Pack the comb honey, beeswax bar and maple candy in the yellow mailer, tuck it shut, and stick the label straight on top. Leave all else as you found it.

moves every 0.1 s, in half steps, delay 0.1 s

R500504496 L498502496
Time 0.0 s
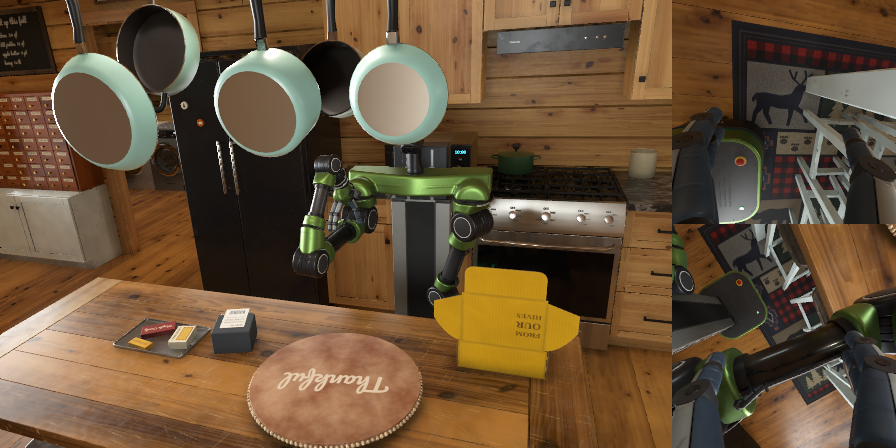C521 R501668689501599483431488428126t500425646i512574647m488574647e466688646 L648814629507599486466489407126t500575645i512426647m488426647e595767718

R498500496 L499500498
R498492496e486458504 L499494498e485488500
R498484496e486448504 L499486498e485478500
R501472497e488438503 L499476498e485466500
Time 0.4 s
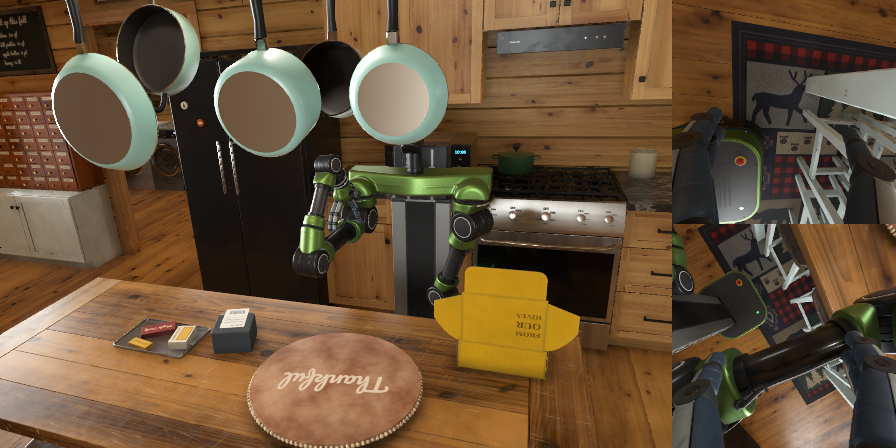C521 R500667689501598483431488428126t500425646i512574647m488574647e467687646 L648812630507599486466489407126t500575645i512426647m488426647e595765718

R501464497e489428505 L499466498e485454500
R501454497e488418503 L499454498e485446500
R498444496e486410504 L498446496e485442500
R498436496e486400504 L498436496e485442500
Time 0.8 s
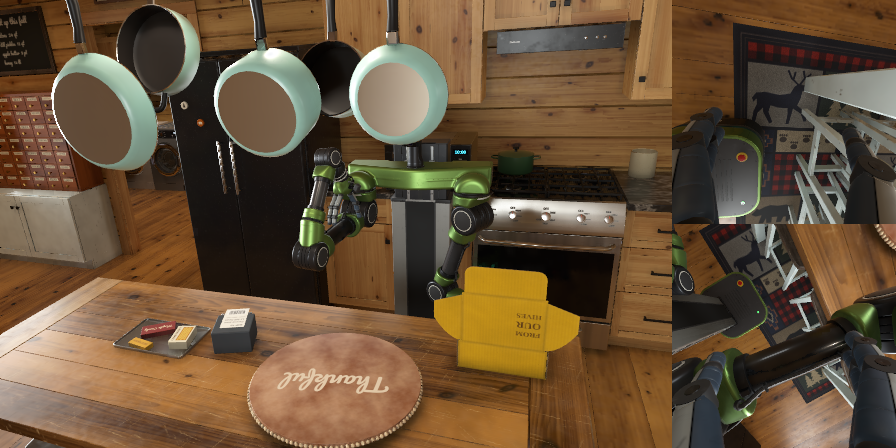C521 R501659689501598483431488428126t500425646i512574647m488574647e467679646 L648805630507599486466489407126t500575645i512426647m488426647e595758718

R498438496e486404504 L498440496e485442500
R498442496e488406503 L499444498e483442501
R498446496e489410505 L499448498e483442501
R500448496e489412505 L499448498e483442501
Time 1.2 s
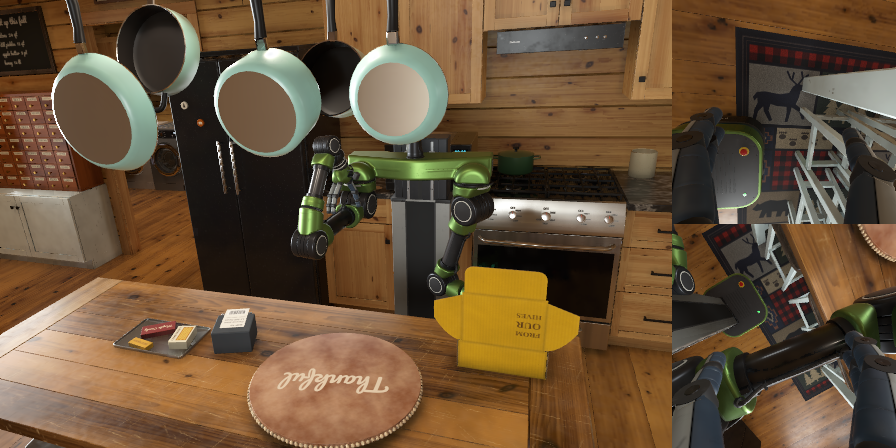C521 R501648689501598483431488428126t500425646i512574647m488574647e467669646 L648794630507599486466489407126t500575645i512426647m488426647e595749718

R500450496e489414505 L498452496e483442501
R500450496e487414505 L498452496e483442501
R498448496e487412505 L498450496e483442501
R498448496e487412505 L499450498e483442501
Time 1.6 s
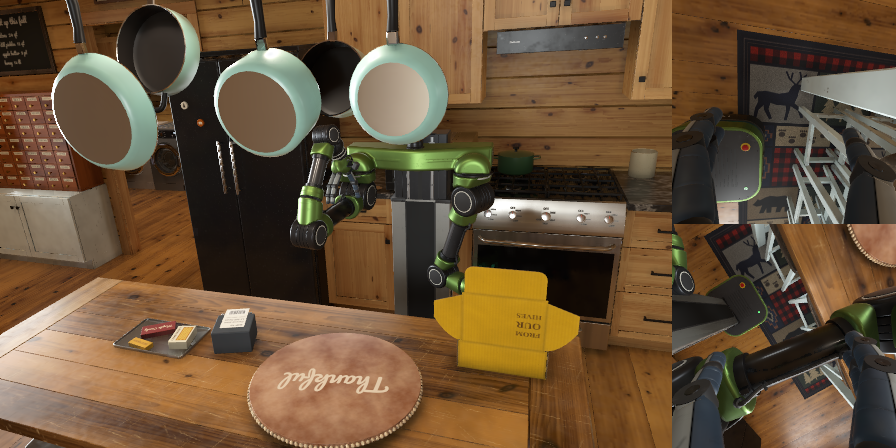C521 R501640689501598483431488428126t500425646i512574647m488574647e467662646 L648786629507599486466489407126t500575645i512426647m488426647e596742718

R498446496e487410505 L499448498e480442500
R498448496e487412505 L499450498e480442500
R500450496e487414505 L499452498e481442501
R500450496e487412505 L498452496e481442501
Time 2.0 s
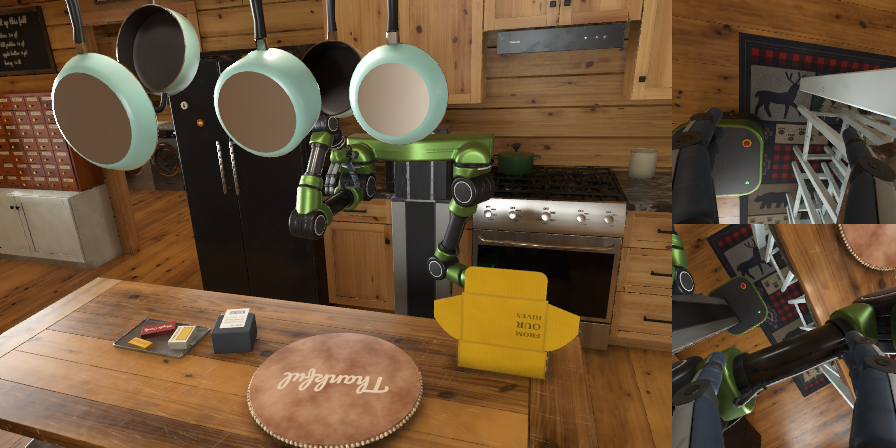C521 R501630689501598483431488428126t500425646i512574647m488574647e467651646 L648776630507599486466489407126t500575645i512426647m488426647e596730718

R500450496e487414505 L498452496e481442501
R498448496e487410505 L498450496e480442500
R498448496e487410505 L499450498e480442500
R498448496e487410505 L499450498e480442500
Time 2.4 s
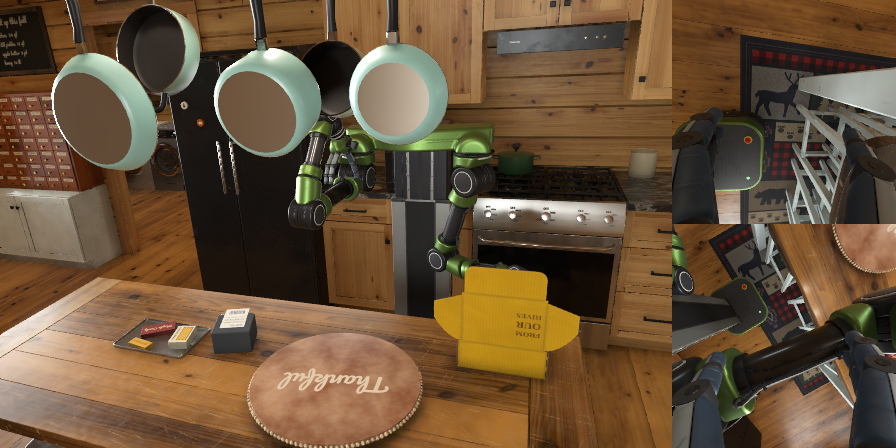C521 R501621689501598483431488428126t500425646i512574647m488574647e467642646 L648767630507599486466489407126t500575645i512426647m488426647e596721718

R498448496e487410505 L499450498e480442500
R500450496e487412505 L498452496e480442500
R500448496e487410505 L498450496e480442500
R500450496e487410505 L498452496e480442500
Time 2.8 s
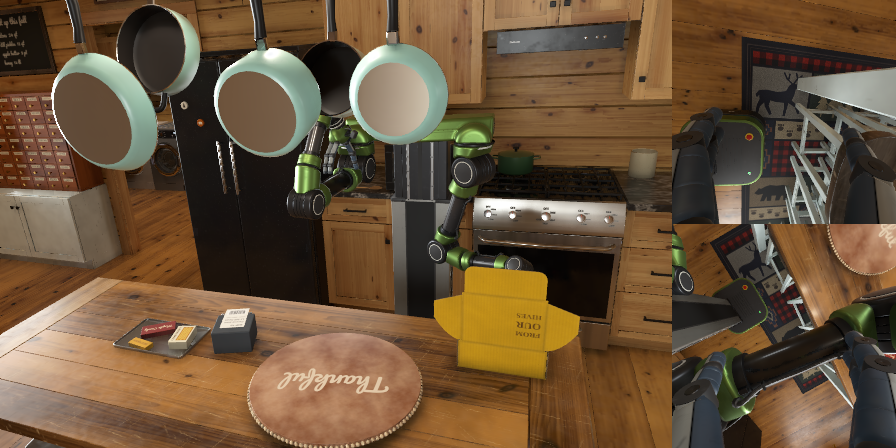C521 R501612689501598483431488428126t500425646i512574647m488574647e467633646 L648758630507599486466489407126t500575645i512426647m488426647e596712718

R498450496e485412506 L499452498e480442500
R498452496e485412506 L499454498e478442500
R498450496e485412506 L498452496e478442500
R498452496e487414505 L498454496e478442500
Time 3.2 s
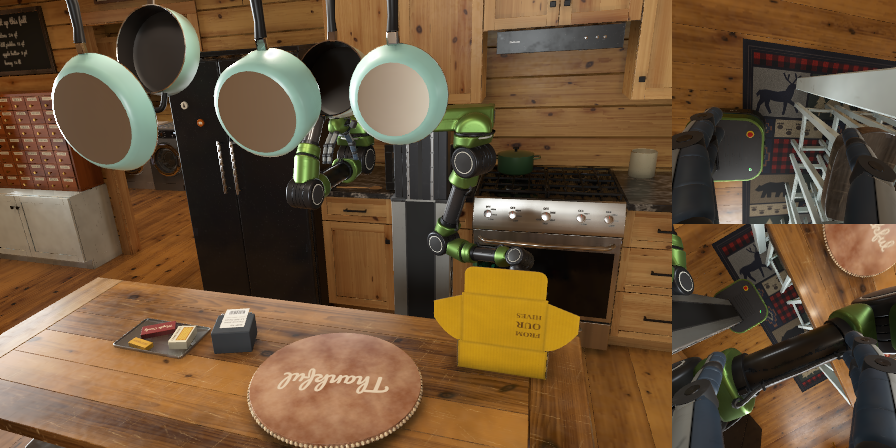C521 R501603689501598483431488428126t500425646i512574647m488574647e467624646 L648749630507599486466489407126t500575645i512426647m488426647e596703718

R500458496e487418505 L498460496e478442500
R500468496e487428505 L501470497e478448500
R500478496 L499482498e478462500
L498492496
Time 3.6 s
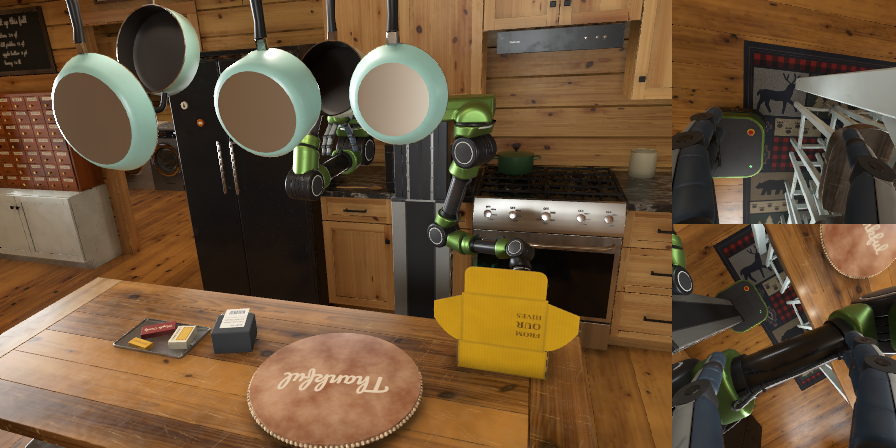C521 R501597689501599483431488428126t500425646i512574647m488574647e467619646 L648743630507599486466489407126t500575645i512426647m488426647e596697718

L498498496
hold
hold
R499502498506500498500 L496492495499502503500t500491500i500509500m500509500
R502506504515500494500 L491482495497504503500t500488500i500512500m500512500
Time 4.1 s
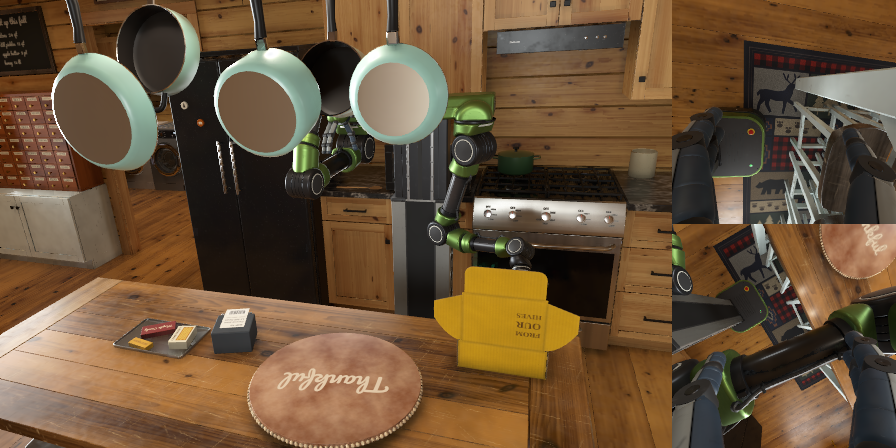C521 R501596689501599483431488428126t500425646i512574647m488574647e467618646 L648742630507599486466489407126t500575645i512426647m488426647e596695718

R504512509529500486500 L484462492492510508500t500489500i500511500m500511500
R506518515542500480500 L474446489488514512500t500497500i500501500m500501500
R507518521556500474500 L464426487484522513500t500490501i500508501m500508501
R506516526566498470500 L458414487482530514500t500499500i500501500m500501500
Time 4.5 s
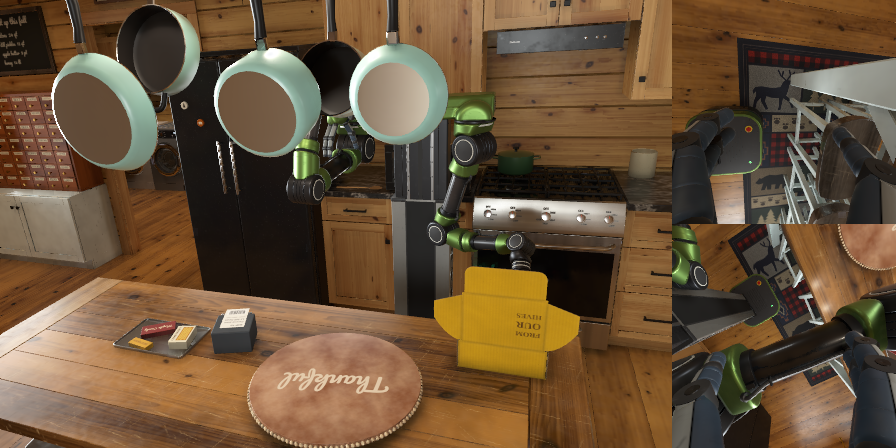C521 R502598691507600497431502428126t500425646i512574647m488574647e468624647 L645736629502598481462483409109t500563646i512438647m488438647e595695718

R505508528571498468500 L453408487480536510500t500489501i500509501m500509501
R503502527571496468500 L451408486479540507500t500501499i500500499m500500499
R501494523572496470500 L446414486477544501500t500494500i500504500m500504500
R498490520572494470500 L446420486478546499500t500504499i500498499m500498499
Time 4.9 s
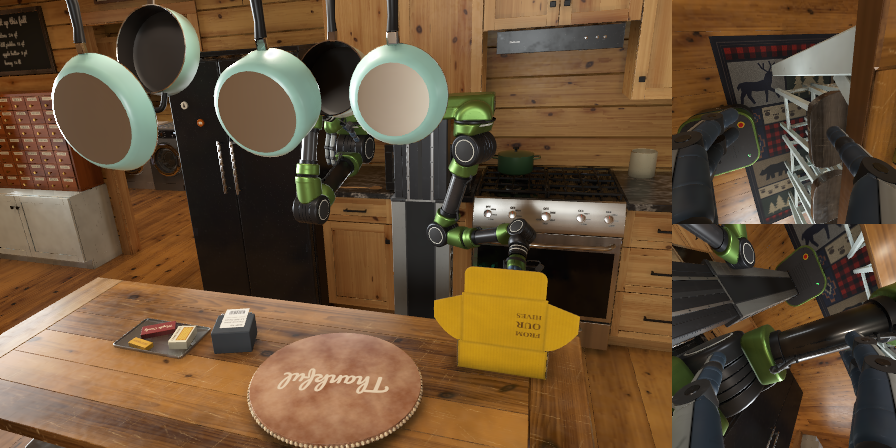C521 R503600698526588540437547438126t500425646i512574647m488574647e472649654 L636719627491595469444469423097t500557646i512443647m488443647e595696716

R493484514574494469500 L444438485479548496500
R489480509574492469500 L443456483483550496500
R484476503575490471500 L441470479484550494500
R479474496573488472500 L443474472484550492500
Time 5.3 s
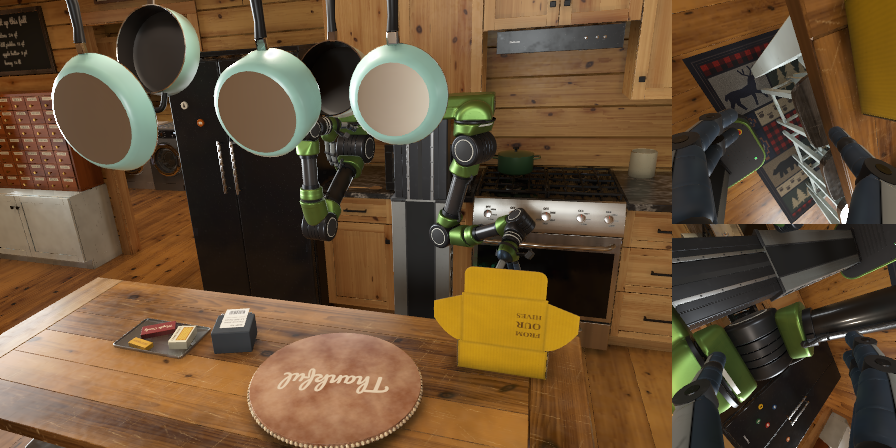C521 R503596702537562570449576460126t500425646i512574647m488574647e477662661 L628708625484591462427463443101t500559646i512442647m488442647e598696715

R474474489573488472500 L442476466480548489500
R471474482573486472500 L440476460479546485500
R463476474572486470500 L438476455475544482500
R460478467572484470500 L433474450474542480500
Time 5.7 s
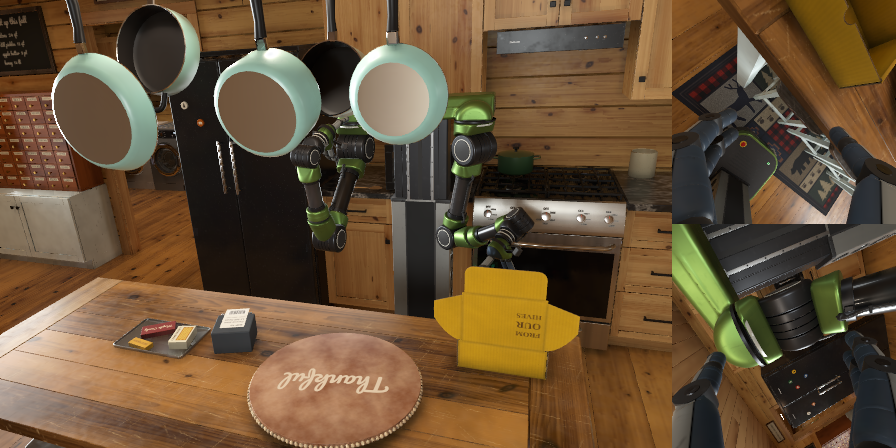C521 R498590701537514592467594499126t500425646i512574647m488574647e486681676 L616703619479587456410465474101t500560646i512441647m488441647e606698712

R455482460572482470500 L428470443473540481500
R453488455571480468500 L423468441470536480500
R450494447569478469500 L419464441466534482500
R447502442569478467500 L415462442466530482500
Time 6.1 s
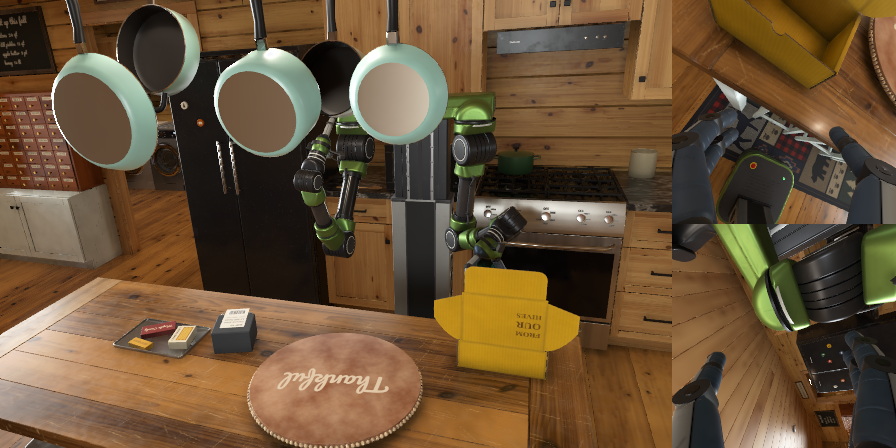C521 R491586696528474593481593532126t500425646i512574647m488574647e492690688 L606698611478583448404474498101t500560646i512441647m488441647e612700708

R444510439568478465500 L412462446465528484500
R442518435568476465500 L411466448466524486500
R443528431567476463500 L408474452469522487500
R443536431565474464500 L405484455470520486500
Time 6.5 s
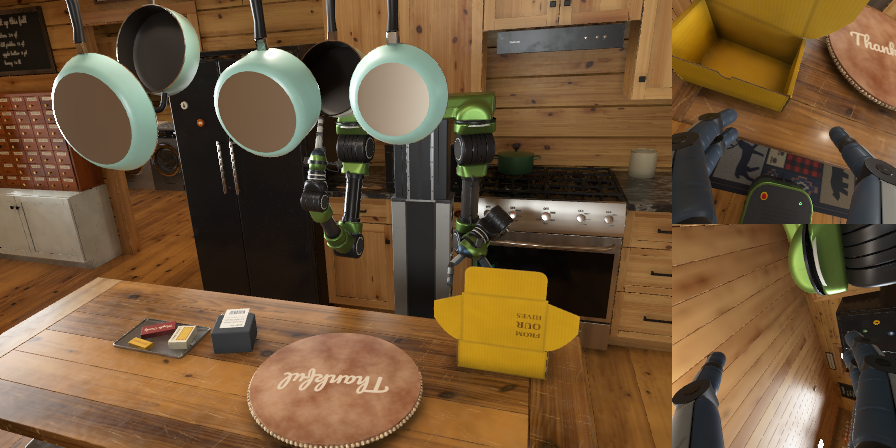C521 R482585686507436576492576564126t500425646i512574647m488574647e501698704 L591691601477574436403486519101t500560646i512441647m488441647e617701702

R449542435559476464500 L409490458476518489500
R455542441551480468500 L418496465479516491500
R468536455539484475500 L437498474484510494500
R478528468527488482500 L456500484490508496500
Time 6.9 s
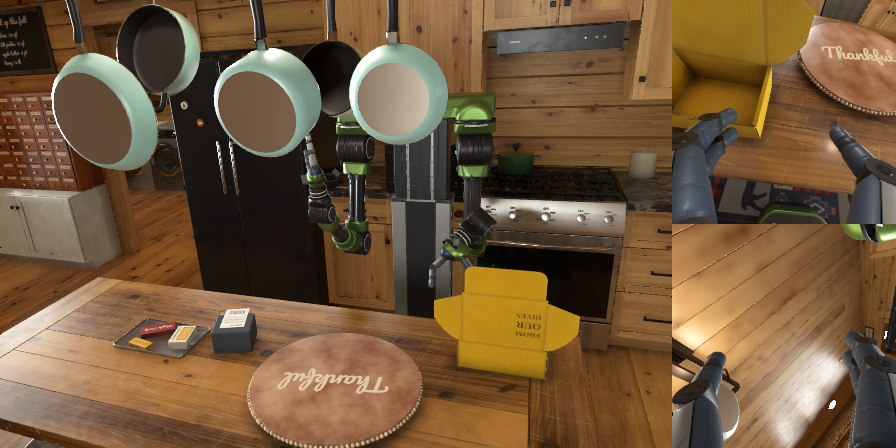C521 R472591675483414549494550586126t500425646i512574647m488574647e509701720 L575688595475565428405497530101t500560646i512441647m488441647e618701695

R488518481 L475502491
hold
R498506494
hold
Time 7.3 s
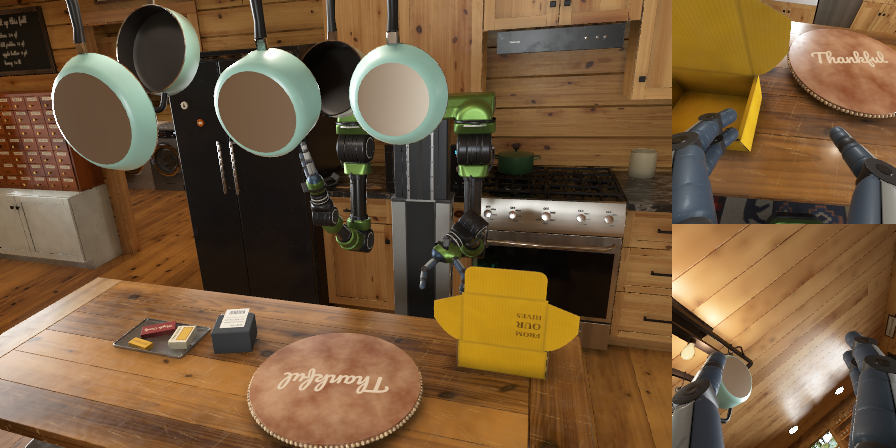C521 R469594671474411537493540591126t500425646i512574647m488574647e512701725 L570687593474562426406500534101t500560646i512441647m488441647e618701693

hold
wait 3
R498504494 L500506494
R497506493
L500506494
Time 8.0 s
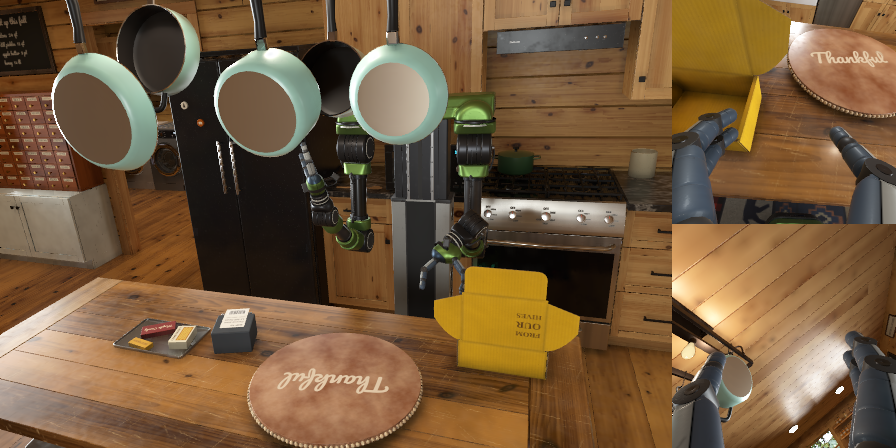C521 R469594671474411537493540591126t500425646i512574647m488574647e512701725 L570688593473562426406500534101t500560646i512441647m488441647e618701694

hold
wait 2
R498504494502498499500
R489510485506492493500
R478522468511482485500
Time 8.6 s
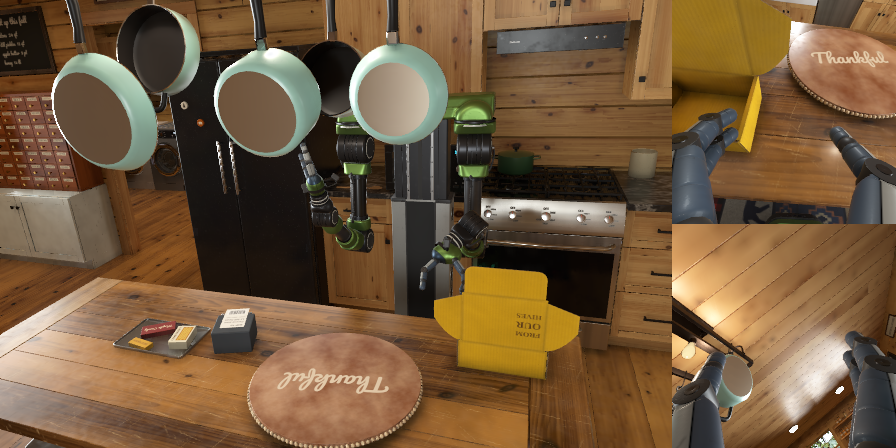C521 R469594670473411537493540591126t500425646i512574647m488574647e512701726 L570688592473562426406500534101t500560646i512441647m488441647e618701693

R466540445518468471500
R458562420526452459500
R456588395534438447500
R464622372540426435500
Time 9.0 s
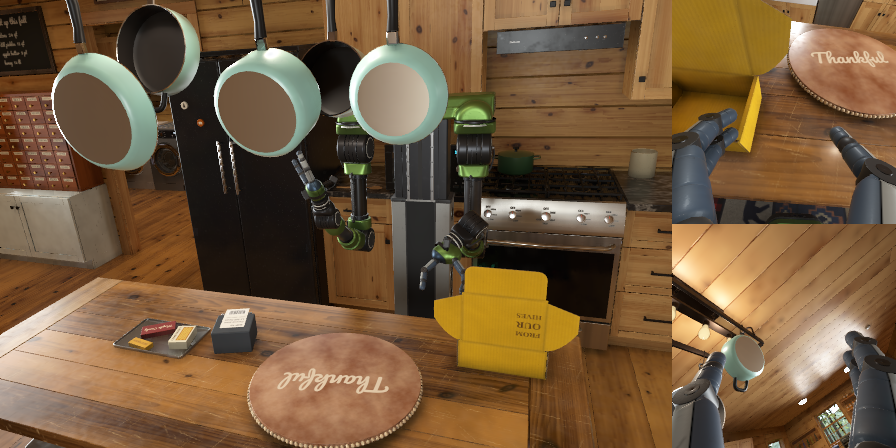C521 R464600662456413523483534593126t500425646i512574647m488574647e513701728 L570688592473562426406500534101t500560646i512441647m488441647e618701693

R484656355546416424500
R515688346554410417500
R548706352559408414500
R574704371562414420500
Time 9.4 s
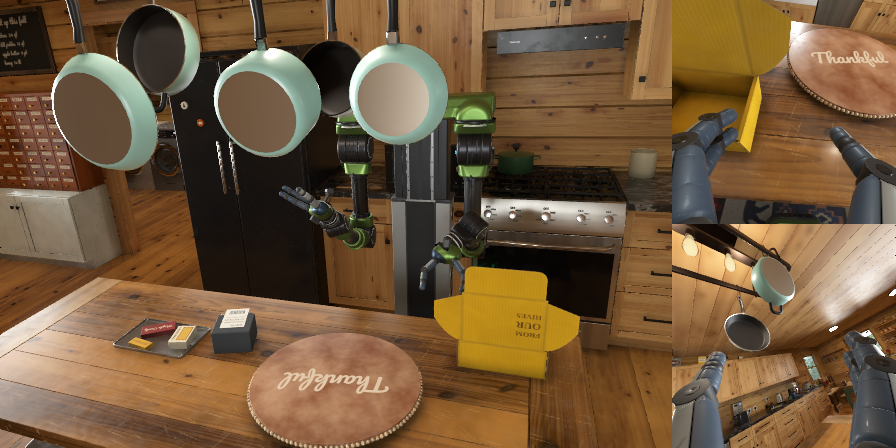C521 R459624639424440475453524585126t500425646i512574647m488574647e516701737 L570688592473562426406500534101t500560646i512441647m488441647e618701693

R582682396563426432500
R576646423561440448500
R559614445559450464500
R545592462557458476500
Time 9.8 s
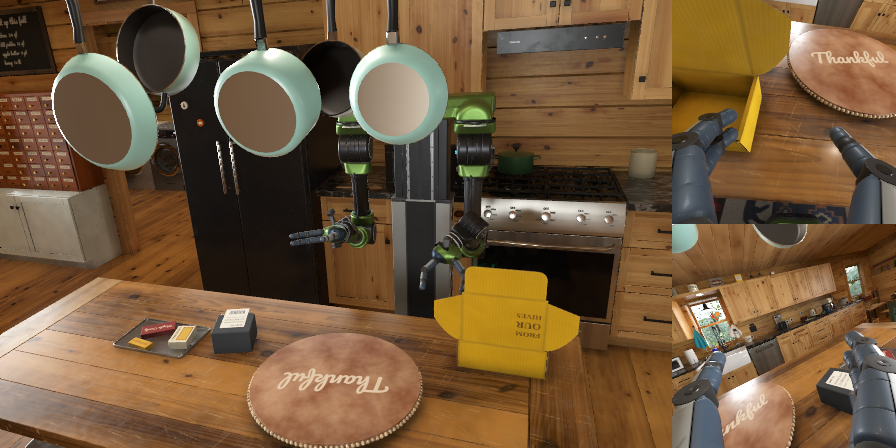C521 R474659617433494426426522564126t500425646i512574647m488574647e517700742 L570688592473562426406500534101t500560646i512441647m488441647e617701693

R536580478554462484500
R533574491553466486500
R529568503551470487500
R527564513547472489500
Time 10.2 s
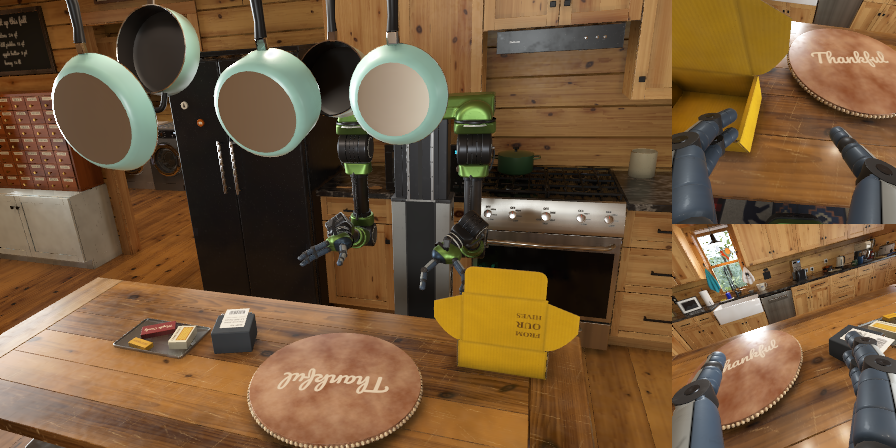C521 R480671614450522416416513553126t500425646i512574647m488574647e516701739 L570688592473562426406500534101t500560646i512441647m488441647e617701693

R524558520544474492500
R521550524541478494500
R515544526536480493500
R511536526533484495500
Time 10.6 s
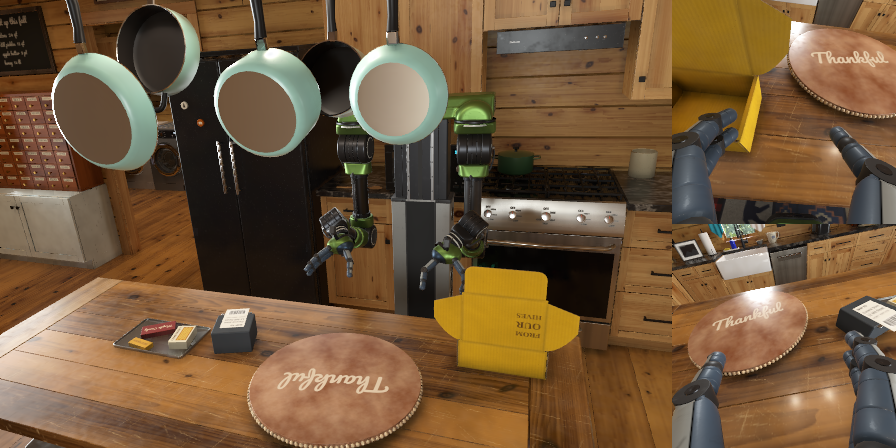C521 R485682617465546419409504542126t500425646i512574647m488574647e515701734 L570688592473562426406500534101t500560646i512441647m488441647e617701693

R509530522526488495500
R507522517519492499500
R502514510513494499500
R500508504
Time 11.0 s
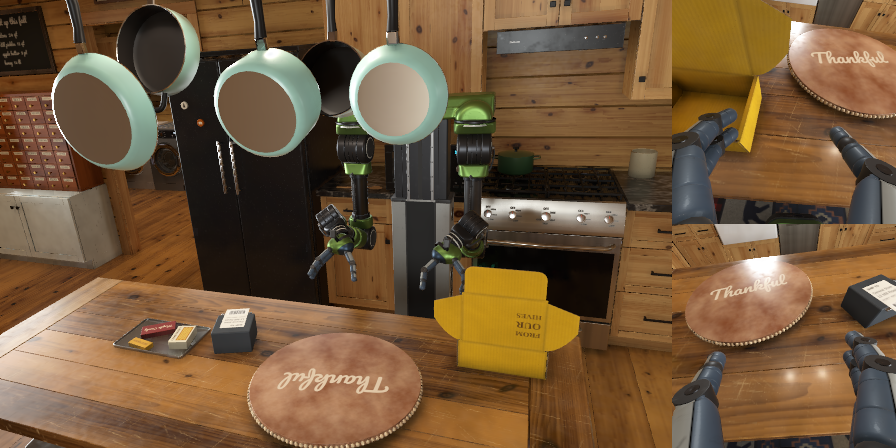C521 R487687622472559424406501535126t500425646i512574647m488574647e515701732 L570688592473562426406500534101t500560646i512441647m488441647e617701693

hold
hold
hold
B500498500
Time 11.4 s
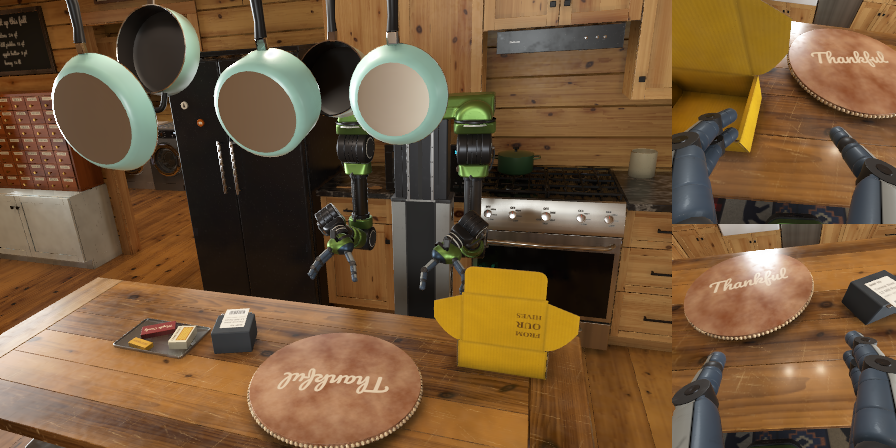C521 R487687623473562426406500534126t500425646i512574647m488574647e514701731 L570688592473562426406500534101t500560646i512441647m488441647e617701693

B502493498
B504486496
B505479494
B506471492
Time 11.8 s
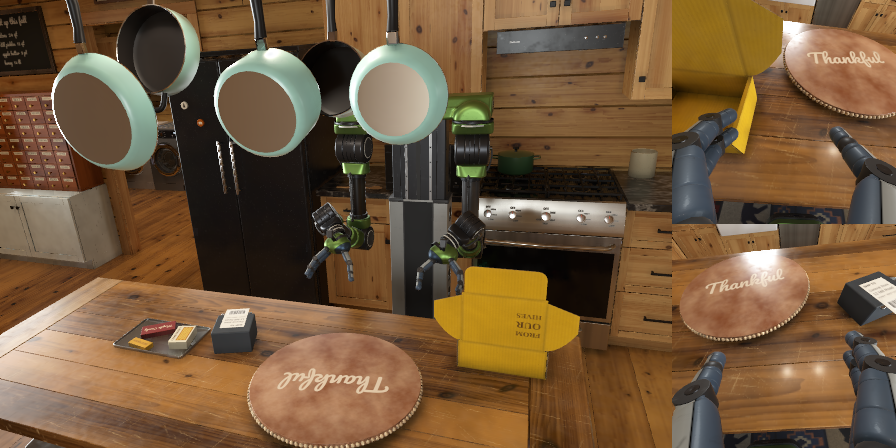C521 R481687624472562426406499535126t500425646i512574647m488574647e508701732 L563688593472562427406500535101t500560646i512441647m488441647e611701693

B508464490
B510458488
B511453487
B512448486
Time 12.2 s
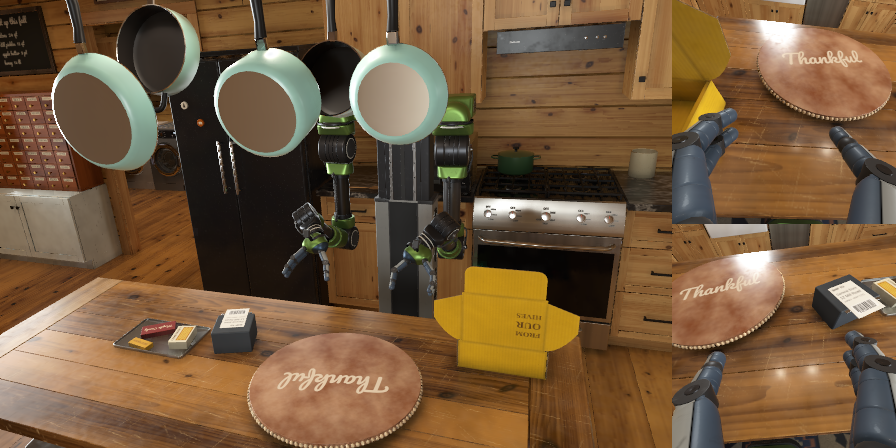C521 R459687630470562427407500538126t500425646i512574647m488574647e490701736 L540688596470562428408500538101t500560646i512441647m488441647e592701694

B513444484
B514440483
B515436482
B515433481
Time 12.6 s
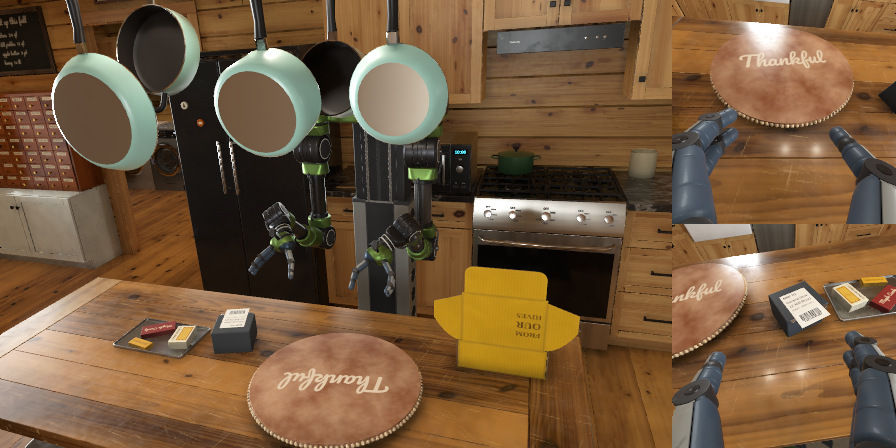C521 R427687639466562429410500543126t500425646i512574647m488574647e464701744 L506688601466562429410500543101t500560646i512441647m488441647e563701697

B515432481
B515431481
B515432481
B515433481
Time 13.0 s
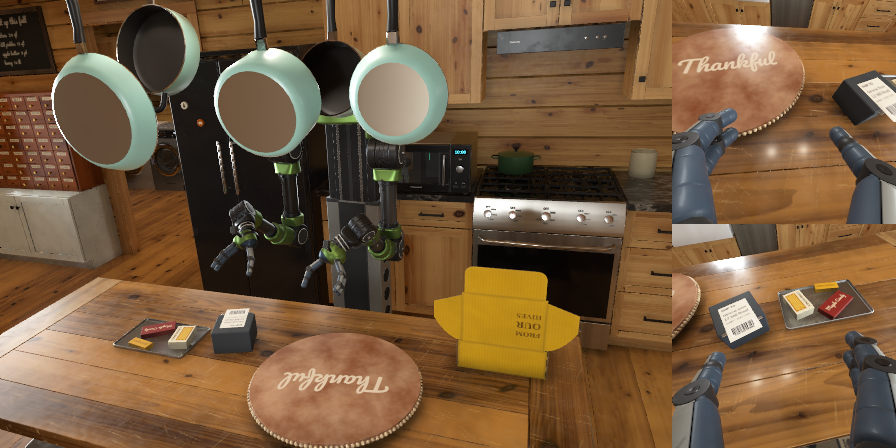C521 R395687650463562431412500547126t500425646i512574647m488574647e441701752 L472688608463562431412500547101t500560646i512441647m488441647e538701700

B515434481
R504502498 B515437482
B514441484
B513444485
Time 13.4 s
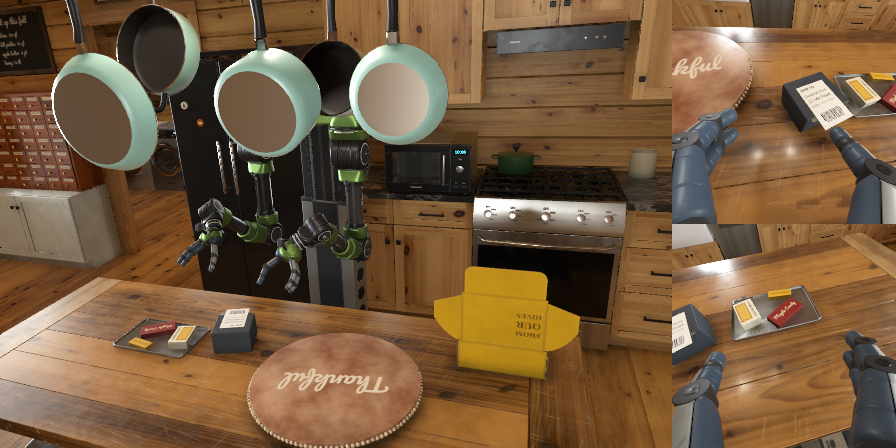C521 R361687664459562433415500552126t500425646i512574647m488574647e413701763 L436688618459562433415500552101t500560646i512441647m488441647e507701706

B512449485
B510454487
B509460489
B508466490
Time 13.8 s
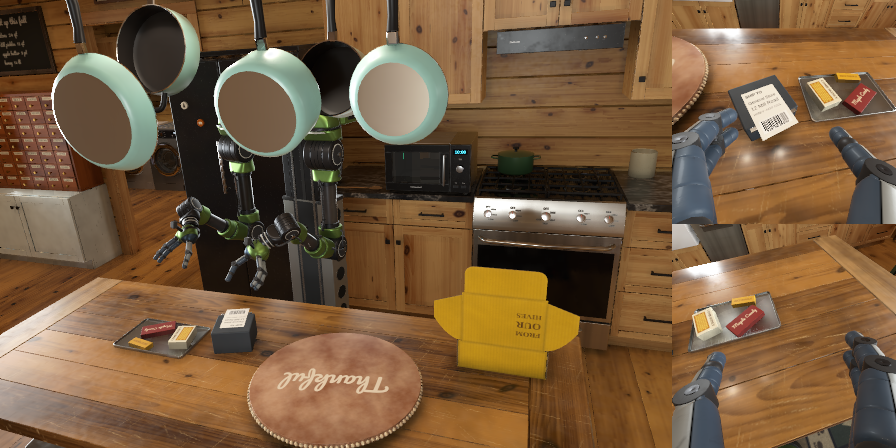C521 R336687676456562434417500556126t500425646i512574647m488574647e392701773 L409688626456562435417500556101t500560646i512441647m488441647e483701712

B506473492
B505480495
B503488497
B501495498
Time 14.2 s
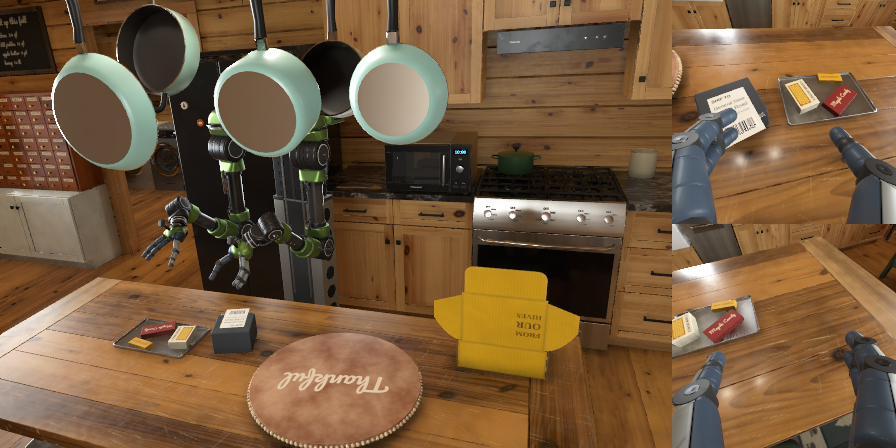C521 R324688681455562436418500557126t500425646i512574647m488574647e380701779 L396688630455562436418500558101t500560646i512441647m488441647e470701715

hold
hold
hold
L496506495500500500500
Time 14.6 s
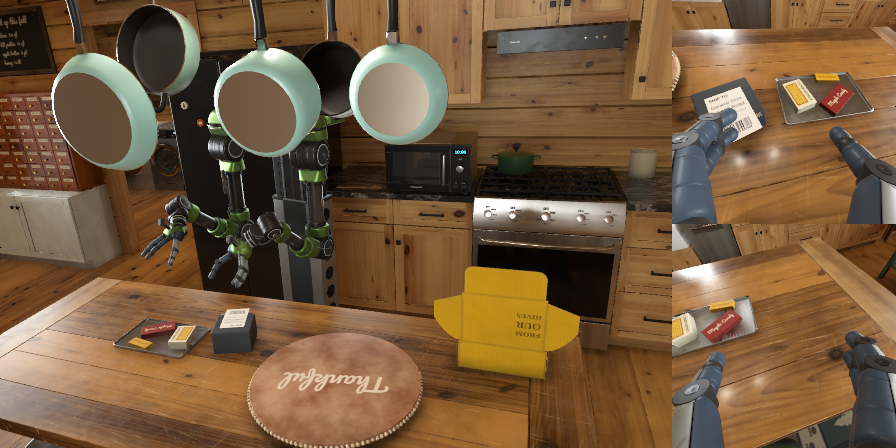C521 R324687683454561436418500558126t500425646i512574647m488574647e379701780 L396688631455562436418500558101t500560646i512441647m488441647e468701716

hold
hold
hold
hold
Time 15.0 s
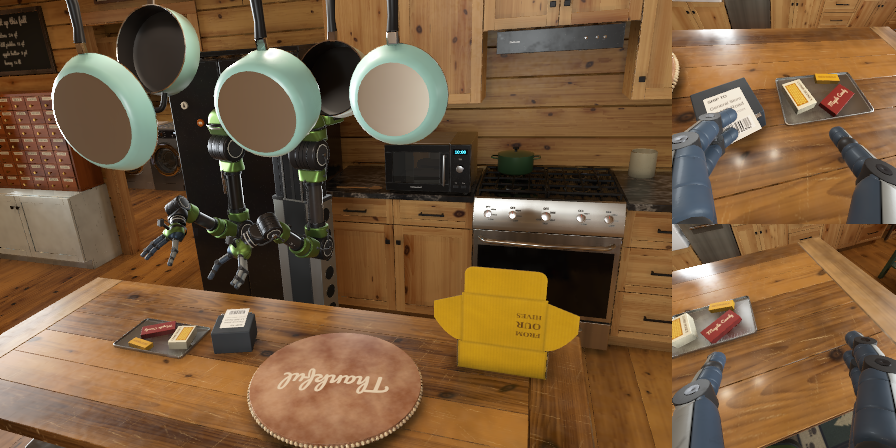C521 R324687682454562436418500558126t500425646i512574647m488574647e379701779 L395688631455562436418500558101t500560646i512441647m488441647e469701716

hold
hold
hold
R499506487500496500500
R503510475503490501500
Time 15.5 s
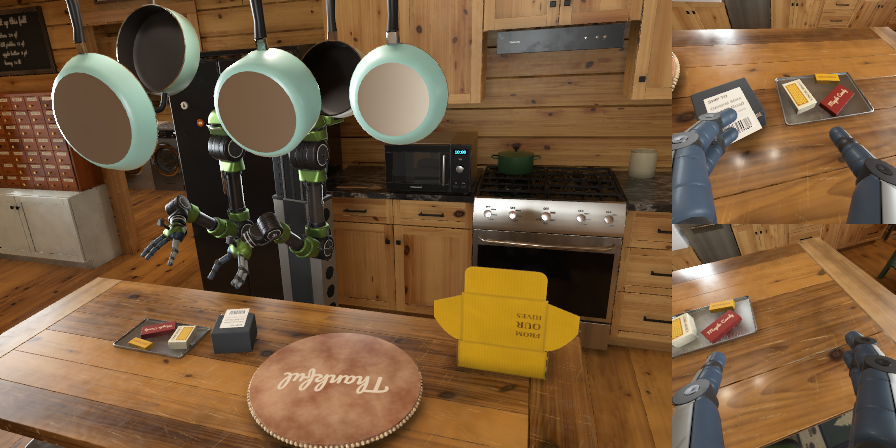C521 R324687682454562436418500558126t500425646i512574647m488574647e379701779 L395688631455562436418500558101t500560646i512441647m488441647e468701716

R507516454503482501500
R510524435504474500500
R513530417505466502500
R515534402505460502500
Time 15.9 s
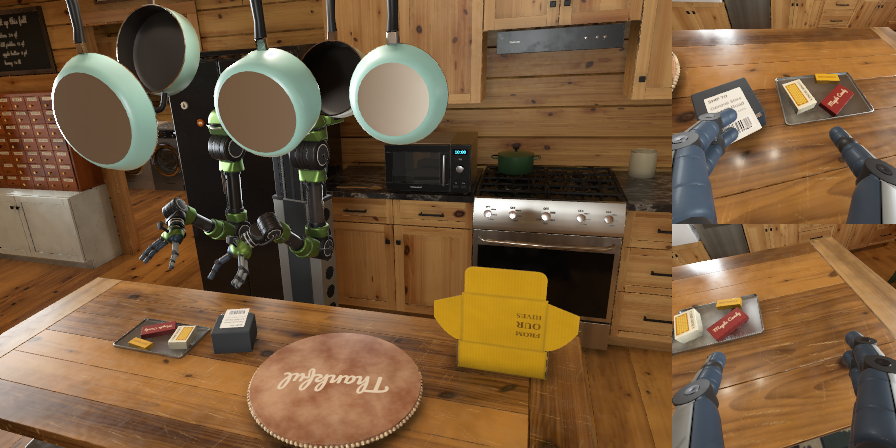C521 R326690674461562432412498548126t500425646i512574647m488574647e374701773 L395688631455562436418500558101t500560646i512441647m488441647e469701716

R516536393507456501500
R517536391507454501500
R516536389508454503500
R516538389508454503500
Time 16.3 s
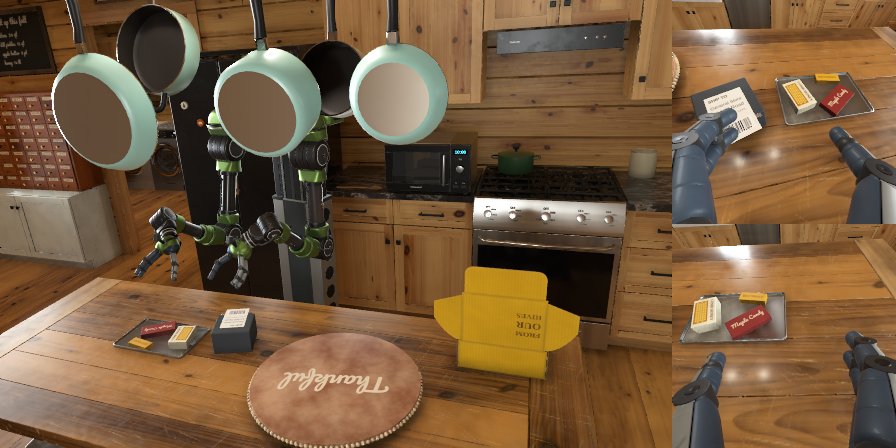C521 R329696657479565427403495524126t500425646i512574647m488574647e364699759 L395688631455562436418500558101t500560646i512441647m488441647e469701716

R518536388505454502500 L499502498
R517536391505454502500
R516534400505458502500
R513530412505464502500
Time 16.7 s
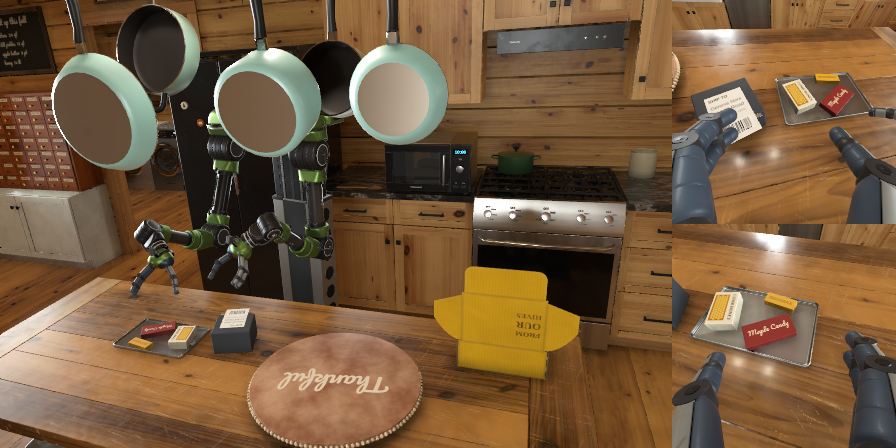C521 R333701638498567426400493497126t500425646i512574647m488574647e356692742 L395688631455562436418500558101t500560646i512441647m488441647e469701716

R511522433505474502500
R506516452504482500500
R503510471503490501500
R500508485 L497504499
